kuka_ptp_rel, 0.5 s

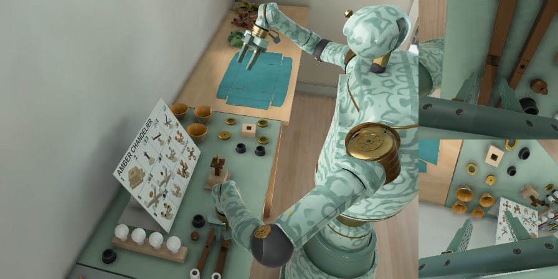R joints 44 59 -9 107 124 -122 27, 482 -366 324, 35 33 -88, -68 73 1, 62. L joints 71 52 -100 106 88 -80 -4, 404 257 31, 0 1 -100, 100 5 0, 44. Torso joints 358. Base. Camera 247 920 1047, 22 -72 -66, -96 -27 -3

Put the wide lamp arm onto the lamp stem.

L: PTP_REL {A1 -1.40, A2 -0.90, A3 -0.06, A4 -1.91, A5 -1.36, A6 1.53, A7 -0.96}
